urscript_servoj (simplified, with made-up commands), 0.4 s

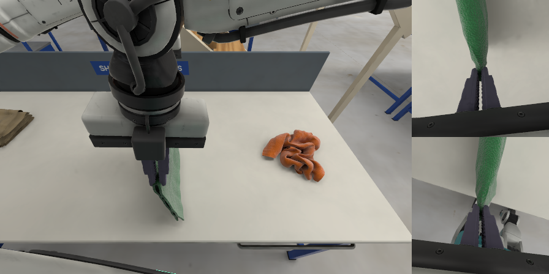R joints 124 -1 -96 102 -57 68 81, 279 121 1080, -4 16 -99, 26 -95 -17, 6. L joints 101 36 -85 87 -88 99 -113, 533 195 1080, 12 3 -99, -27 96 0, 6. Torso joints 394. Base. Head 9 49. Camera 147 12 1361, 65 10 -75, 15 -99 0
right: servoj([2.1598, -0.0177, -1.6832, 1.7741, -0.9873, 1.1910, 1.4205])
right: rq_move(244)
left: servoj([1.7708, 0.6231, -1.4888, 1.5153, -1.5353, 1.7290, -1.9757])
left: rq_move(243)
set_torso([0.394])
set_base([0.000, 0.000, 0.0000])
set_head([0.1515, 0.8506])

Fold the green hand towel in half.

right: servoj([2.1827, -0.0921, -1.6853, 1.7457, -0.9869, 1.1184, 1.5793])
right: rq_move(241)
left: servoj([1.7610, 0.6454, -1.4813, 1.5520, -1.5418, 1.7119, -2.0777])
left: rq_move(241)
set_base([0.000, 0.000, 0.0003])
